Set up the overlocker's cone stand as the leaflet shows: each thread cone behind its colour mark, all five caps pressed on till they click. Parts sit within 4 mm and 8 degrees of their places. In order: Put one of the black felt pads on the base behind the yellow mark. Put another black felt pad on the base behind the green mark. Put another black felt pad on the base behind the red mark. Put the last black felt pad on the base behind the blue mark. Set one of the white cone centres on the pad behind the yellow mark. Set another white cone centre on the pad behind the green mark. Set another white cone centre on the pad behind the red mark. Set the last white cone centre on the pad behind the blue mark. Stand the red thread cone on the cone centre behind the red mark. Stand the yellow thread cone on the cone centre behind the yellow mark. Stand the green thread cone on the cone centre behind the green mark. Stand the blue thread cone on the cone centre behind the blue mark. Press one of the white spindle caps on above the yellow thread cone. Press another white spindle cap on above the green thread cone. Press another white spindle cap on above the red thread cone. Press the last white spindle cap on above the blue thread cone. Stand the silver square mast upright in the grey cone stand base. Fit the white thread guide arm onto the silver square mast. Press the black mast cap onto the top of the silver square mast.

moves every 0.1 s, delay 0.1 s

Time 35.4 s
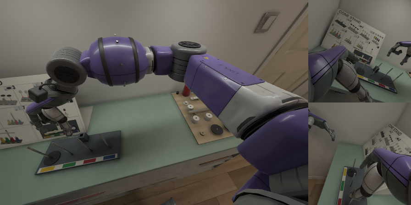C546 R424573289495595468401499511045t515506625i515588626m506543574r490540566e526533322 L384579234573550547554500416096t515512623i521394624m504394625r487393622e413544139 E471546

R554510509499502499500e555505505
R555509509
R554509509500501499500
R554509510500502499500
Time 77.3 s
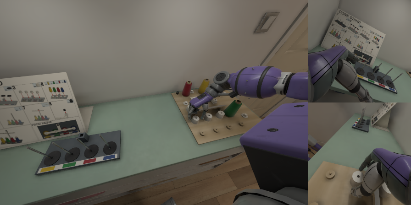C546 R557614330502595468400500495032t515514624i515579626m507543574r490540566e609537292 L384579234573550547554500416096t515512623i521394624m504394625r487393622e413544140 E471546

Rt500504500i500494500
Rt500504500i500493500
Rt500504500i500493500
Rt500504500i500493500
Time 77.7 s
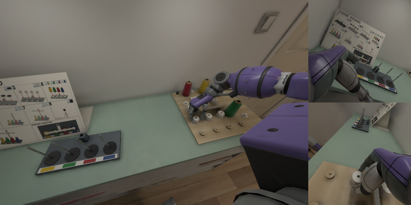C546 R557614330502595468400500495024t515518624i515572626m507543574r490540566e609537292 L384579234573550547554500416096t515512623i521394624m504394625r487393622e413544140 E471546

Rt500504500i500493500
Rt500505500i500493500
Rt501503500i501495499
Rt501507498i502492497m500500498r500500498
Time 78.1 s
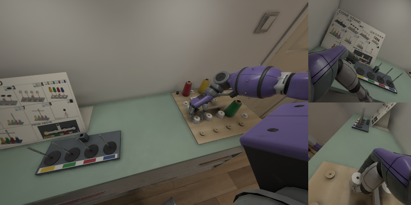C546 R557614330502595468400500495018t515521625i515566627m507543574r490540566e609537292 L384579234573550547554500416096t515512623i521394624m504394625r487393622e413544140 E471546

R500500500t501512497i502488496m500500497r500500497
Rt501513497m500500497r500500497
Rm500500497r500500497
Ri501488497m500500497r500500497
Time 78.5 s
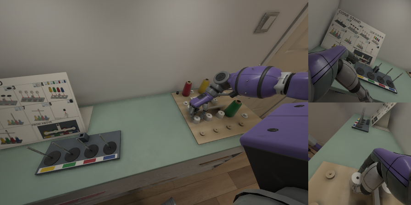C546 R557614330502595468400500495017t515522624i515565625m507543571r490540563e609536292 L384579234573550547554500416096t515512623i521394624m504394625r487393622e413544140 E471546

Rm500500497r500500497
R500498500
R500490500499500500500m500500497r500501497
R500480500
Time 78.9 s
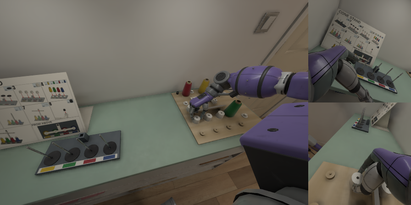C546 R557613330502595468400500495017t515522624i515565626m507543568r490540560e609536292 L384579234573550547554500416096t515512623i521394624m504394625r487393622e413544139 E471546

R498465500m500500497r500501498
R493455498500501500500
R479458493500502500500m500501498r500501499
R463467489
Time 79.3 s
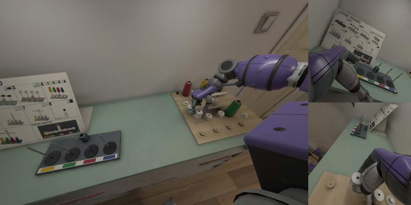C546 R555597329502595468400500496017t515522624i515565626m507543565r490542557e611531289 L384579234573550547554500416096t515512623i521394624m504394625r487393622e413544140 E471546

R453476487499502500500
R448482485500503501500m500501499r500501499
R448488485500503501500
R446489484500503501500
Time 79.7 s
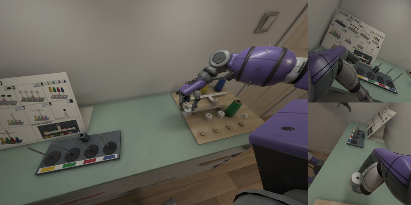C546 R534588324501595468400500499018t515522624i515565626m507545563r490543556e610532290 L384579234573550547554500416096t515512623i521394624m504394625r487393622e413544140 E471546

R446491484500503501500
R447492485500503500500
R447492485500504500500e473517525
R445492484500504501500e469516526
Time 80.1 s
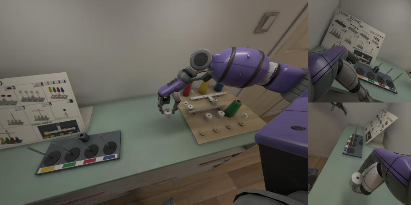C546 R511584317500595468400501503018t515522624i515565626m507545563r490543556e602540299 L384579234573550547554500416096t515512623i521394624m504394625r487393622e413544140 E471546

R447492485500503501500e466516525
R446492484500503501500e461515525
R447492484500503500500
R448492485500503500500
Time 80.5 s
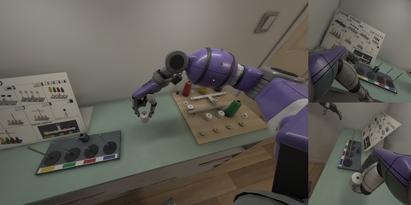C546 R490581311498595467400500508018t515522624i515565626m507545563r490543556e587547311 L384579234573550547554500416096t515512623i521394624m504394625r487393622e413544140 E471546

R447492485500503501500
R446492484500503501500
R445492484500503500500
R446492485500504500500e446497510
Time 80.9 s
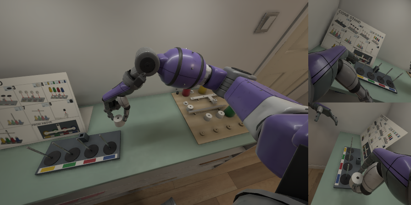C546 R464577304496594467401500512018t515522624i515565626m507545563r490543556e565551319 L384579234573550547554500416096t515512623i521394624m504394625r487393622e413544140 E471546

R446492485500504501500
R448492485501503501500
R447492485501503501500
R447492485500503501500
